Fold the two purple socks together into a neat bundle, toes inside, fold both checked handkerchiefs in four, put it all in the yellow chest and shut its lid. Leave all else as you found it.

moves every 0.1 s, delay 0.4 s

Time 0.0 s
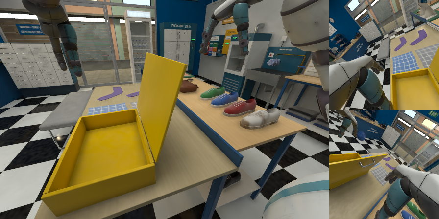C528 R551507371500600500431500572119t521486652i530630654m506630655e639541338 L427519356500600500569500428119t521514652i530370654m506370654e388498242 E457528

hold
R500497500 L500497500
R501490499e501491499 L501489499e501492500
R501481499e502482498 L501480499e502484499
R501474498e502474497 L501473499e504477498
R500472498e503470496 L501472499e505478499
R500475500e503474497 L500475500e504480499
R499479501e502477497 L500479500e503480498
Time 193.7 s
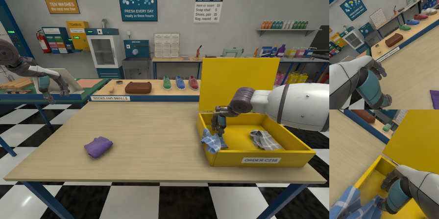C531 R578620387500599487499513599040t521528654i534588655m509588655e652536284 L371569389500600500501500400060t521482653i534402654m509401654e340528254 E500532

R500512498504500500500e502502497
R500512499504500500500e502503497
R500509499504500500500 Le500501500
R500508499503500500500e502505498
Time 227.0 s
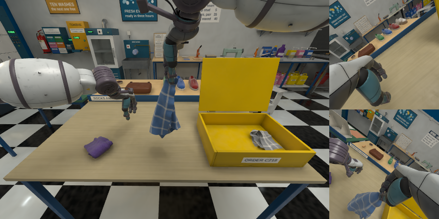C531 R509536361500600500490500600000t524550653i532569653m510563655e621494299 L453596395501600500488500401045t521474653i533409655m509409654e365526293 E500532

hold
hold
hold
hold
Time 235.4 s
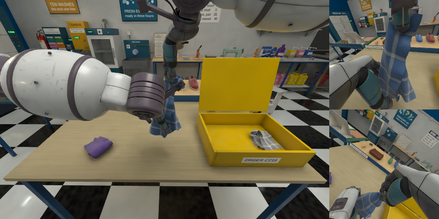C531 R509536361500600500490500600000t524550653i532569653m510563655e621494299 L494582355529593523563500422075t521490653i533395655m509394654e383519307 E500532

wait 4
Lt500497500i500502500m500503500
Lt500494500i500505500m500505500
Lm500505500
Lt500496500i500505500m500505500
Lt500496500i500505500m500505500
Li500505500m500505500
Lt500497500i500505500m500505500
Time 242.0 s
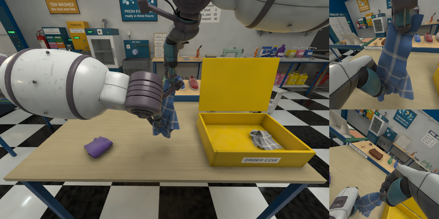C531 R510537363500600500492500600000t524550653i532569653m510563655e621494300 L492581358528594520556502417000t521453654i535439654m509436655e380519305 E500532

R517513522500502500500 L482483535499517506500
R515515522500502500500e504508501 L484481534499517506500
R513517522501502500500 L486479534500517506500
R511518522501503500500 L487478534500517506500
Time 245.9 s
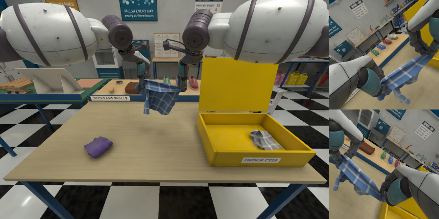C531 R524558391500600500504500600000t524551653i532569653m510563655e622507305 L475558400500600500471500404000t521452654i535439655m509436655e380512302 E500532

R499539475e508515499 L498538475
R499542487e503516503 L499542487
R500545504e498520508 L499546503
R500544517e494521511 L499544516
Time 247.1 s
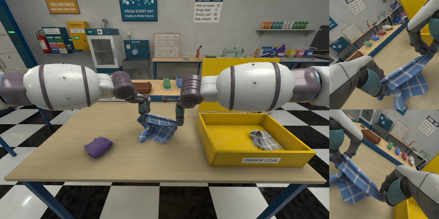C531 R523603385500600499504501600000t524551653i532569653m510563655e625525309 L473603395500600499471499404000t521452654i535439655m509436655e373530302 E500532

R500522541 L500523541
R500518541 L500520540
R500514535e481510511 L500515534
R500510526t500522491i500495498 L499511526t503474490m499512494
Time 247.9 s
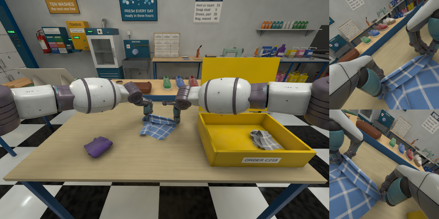C531 R523623415500600498504502600000t524551653i532569653m510563655e610538319 L473623425500600499470499404000t521452654i535439655m509436655e391542315 E500532

Rt499483501i500509501m499514500 Lt500517500i499483499
Rt500494500i500503500 Lt500506500
Rm500504501 Lt500501500i499499500m500499500
hold
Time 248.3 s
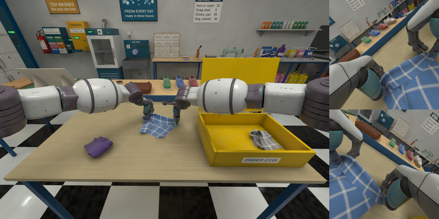C531 R523624418500600500504500600030t522533653i534586654m509581654e608539321 L473624428500600500471500404030t521467653i535419655m509415655e393544317 E500532

Rt500501500
hold
hold
R500497508t500498500i500502500m500502500 L500496509t500502500i500497500m500498500
R501492514 L499489515
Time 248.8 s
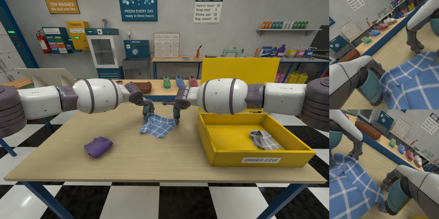C531 R523624418500600500504500600041t521527653i534589655m509589655e608539321 L473624428500600500471500404041t521473653i533412655m509411654e393544317 E500532

R501482513 L498476512
R503472506t500499500e500484499 L496466502
R504466492 L495464483
R506467479 L494471465500498500500e473477483
R508477468500498500500 L493482455500496500500
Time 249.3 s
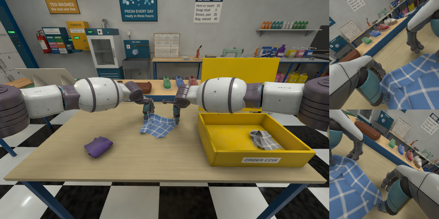C531 R523622421500600500504500600043t521526653i534590655m509590655e607539321 L473622431500600500470500404044t521474653i533410655m509410654e395544318 E500532

R507485462500496500500 L494489452500494500500
R508494459499495499500 L494497451499493500500
R507494461499495500500e526492482 L495496452499492500500e483496488
R506495464499495500500e523492483 L495496455499492500500e478491482
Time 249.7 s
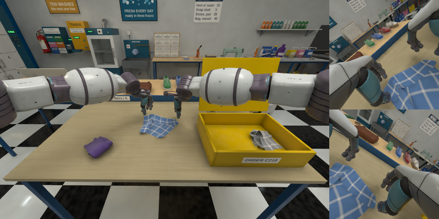C531 R525611419500600500504500600045t521526653i534590655m509590655e610533319 L471609425500600500472500404045t521475653i533409655m509409654e389537314 E500532

R505496467499496500500e520496485 L495495459499493500500
R504496474499496500500e515496488 L495495467499493500500
R503498481498496500500e511497491 L497499476498493500500
R502499491499497500500 L498501487
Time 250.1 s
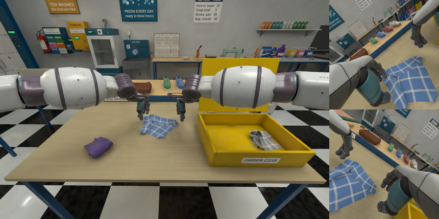C531 R528606403500600501498499600045t521526653i534590655m509590655e622530312 L469606406500600501481501402045t521475653i533409655m509409654e377532305 E500532

L500501496
hold
hold
L502504503t500498500i500502500m500501500
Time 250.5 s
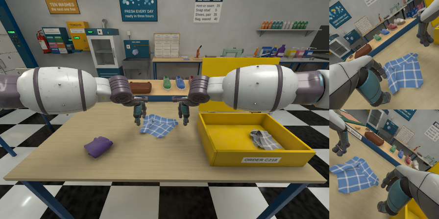C531 R530604392500600500492500600045t521526653i534590655m509590655e629527307 L467603392501600501491501400045t521475653i533409655m509409654e371529300 E500532

L503509506t500495500i500505500m500504500
L504513509i500505500
L504515510t500496500i500505500m500504500
L504516510t500497500i500505500m500504500
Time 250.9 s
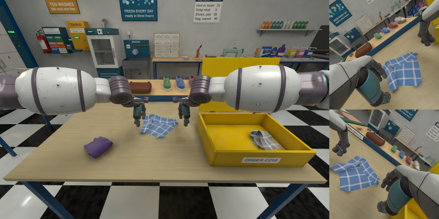C531 R530604391500600500491500600045t521526653i534590655m509590655e630528306 L467604390500600500492500400045t521475653i533409655m509409654e370529299 E500532

L504519509t500497500i500505500m500504500
L503520507t500497500i500505500m500504500
L502521505t500496500i500505500m500504500
L501521503t500496500i500505500m500504500
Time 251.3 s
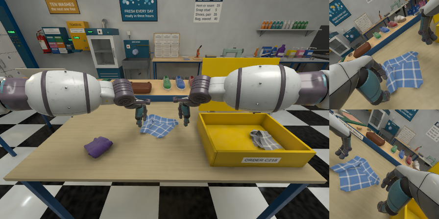C531 R530604391500600500491500600045t521526653i534590655m509590655e630527306 L468608393500600499492499400036t521470653i533415655m509413654e373532302 E500532

L500520501t500496500i500506500m500504500e503508503
L500517500t500496500i500506500m500504500e502506502
L500515500t500496500i500506500m500504500e502507502
L501513500t500496500i500506500m500504500e501505501
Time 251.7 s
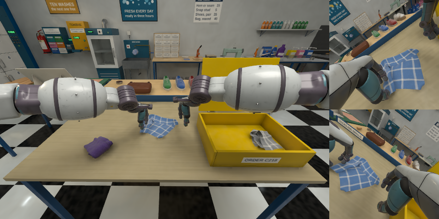C531 R530604391500600500491500600045t521526653i534590655m509590655e630527306 L469617397500600499492499400026t522466653i533421655m509419654e376536305 E500532

L500511500t500496500i500506499m500504500
L500507500t500496500i500506499m500504500
L499506500t499496500i500505500m500504500
L494504501t499496500i500504500m500504500
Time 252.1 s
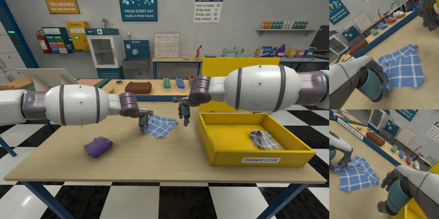C531 R530604391500600500491500600045t521526653i534590655m509590655e630528306 L469624397500600499492499400015t522461653i533428655m509424654e377539306 E500532

L487504503t500496500i500504500m500504500
L480504506t500495500m500504500
L476504508t500495500m500504501
L474504510500499500500t500494500m500504501
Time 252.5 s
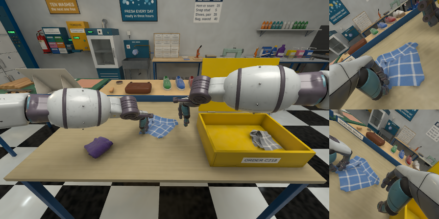C531 R530604391500600500491500600045t521526653i534590655m509590655e630528306 L469627398500600500492500400004t522456653i533436654m509429654e377541306 E500532

L474504512t500494500m500504501
L476504514t500494499m500501500
L477505516t501488496i499505498m500503498
L480505515t502479492i497510496m499507496
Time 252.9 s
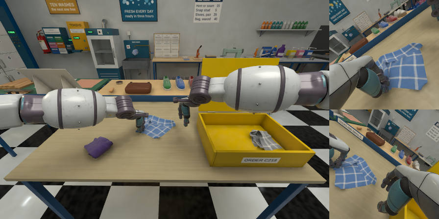C531 R530604391500600500491500600045t521526653i534590655m509590655e630528306 L463627400501600500492500400000t521453654i534439654m509435654e374541304 E500532

L483503513t502473489i496513495m499510494
L489494508500501501500m499509495e499493499
L496482504500503501500t503477491i497511496m499508496
L501469501500508500500t502489495i499502499m500499499
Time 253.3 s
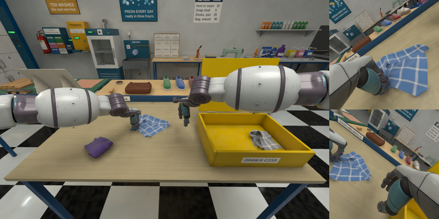C531 R530604391500600500491500600045t521526653i534590655m509590655e630528306 L454627405501600500493500400000t522450654i534438655m509437654e371542302 E500532

L502464499500513500500t500512500i500485501m501485501
L502468498500516500500t500526501i500473501m501470504
L502475499500516500500t500522501m501477502
L502487500500511499500t500518500i499486499m500485500
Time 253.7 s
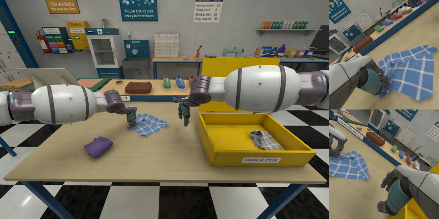C531 R530604391500600500491500600045t521526653i534590655m509590655e630528306 L449624408500600500491500400000t521447653i534439654m508440653e371539300 E500532

Li499493499
hold
Li500497500
R499500500t500502500i500498500m500498500 L499500500t500495500i500502500m500503500
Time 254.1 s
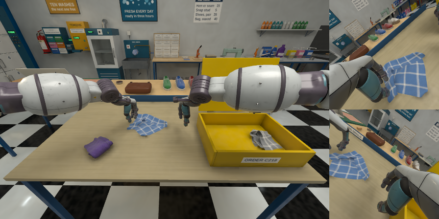C531 R530604391500600500491500600045t521526653i534590655m509590655e630528306 L450611408500600500471500404031t522467654i534417655m509414656e368534298 E500532

R491503503500499500500t500506500i500495500m500494500 L497503499t500494500i500505500m500506500
R481506506 L494507498
R471509509499498500500t500505500i500495500m500494500 L492511498t500496500i500505500m500506500e498499498
R466511510t500504500i500495500m500494500 L492512499t500497500i500505500m500506500e498500498
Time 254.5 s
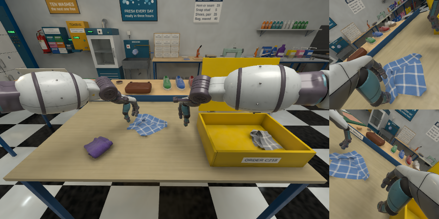C531 R530604391500600500491500600045t521526653i534590655m509590655e630528306 L450610408501600500467500406045t521475653i533410654m509409655e368534298 E500532

R463511512500498500500t500504500i500495500m500494500 L493513499t500497500i500505500m500506500e498505499
R463513512t500504500i500495500m500494500e467507521 L495517498t500496500i500505500m500506500e498507499
R462512512501498500500t500505500i500495500m500494500e465505520 L497516499t500496500i500505500m500506500e499508500
R461510512501498500500t500505500i500495500m500494500 L498513500t500496500i500505500m500506500
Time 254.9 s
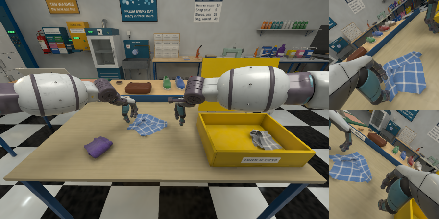C531 R521607394500600499489501599032t521532653i534584655m509583655e621529312 L448614407501600500467500406031t522468653i533416655m509417655e367535297 E500532

R461514511t500505500i500495500m500494500 L498516499t500496500i500505500m500506500
R463514512501499500500t500505500i500495500m500494500e465509516 L500513500t499496500i500505500m500506500
R470520510501498500500t500505500i500495500m500494500 L501512500t499496500i500505500m500506500
R478525507t500505500i500495500m500494500 L500511500t500495500i500505500m500506499
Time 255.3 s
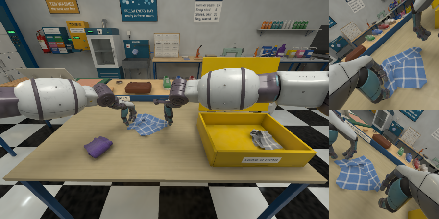C531 R508610398500600499487501599021t522536653i534579655m509576655e611530318 L447618406501600500467500406021t522464653i533422655m509424655e366537296 E500532

R489528503500498501500t500505500i500494500 L500509500t500495500i500505500
R497524502t499505500i500494500 L501507500t500495500i500506500
R501518500500498500500t499505500i500495500e499509501 L501505500t500495500i500506500m500504500
R502513499t500504499i499498499m500498499e500503500 L500504500t500495500i500506499m500505500
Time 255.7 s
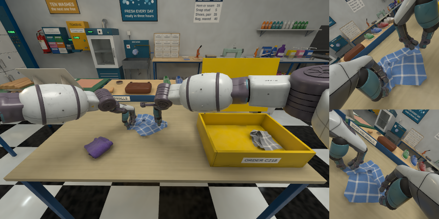C531 R493617403501600499484501599008t522543654i534572655m509569655e597535325 L446624406501600500467500406009t521459653i534428655m509431655e367540297 E500532

R507507499t501511496i498494498m500492497 L499504499t500495500i500504499
R515504498t502518493i498491497m499488495 Lt500495500
R522504497t502522491i498489496m498487494 Lt500494500
R525504497500500500500 Lt500494498m499503498
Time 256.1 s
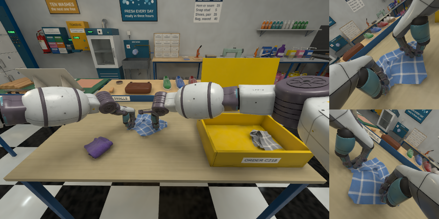C531 R490627404500600499482501598000t521549654i534566655m509565655e593541327 L446627407501600500467500406000t521453653i534435655m509436654e367541297 E500532

R526503497e522497491 Lt501485495i498506498m499507497
R524503496i497492496 L499504501t502477490i497510496m498511494
R523503497 Lt503476490i497511496m498512494
R520502497 L499503501
